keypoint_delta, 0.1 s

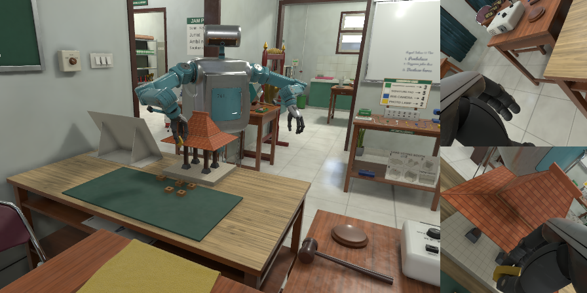R -174 369 1271, 0 100 -3, 49 3 87, 9, tips 15 34 124, 22 57 126, 4 58 126. L 419 389 1585, 0 100 0, -48 0 87, 45, tips 15 -17 124, 21 -77 125, 4 -77 126. Base. Camera 592, 1 30 95, 100 -2 0

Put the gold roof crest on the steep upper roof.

R524459520504500508495500493t500504498i499497498m500499500 L500500500502500496498500504t500500500i500500500m500500500
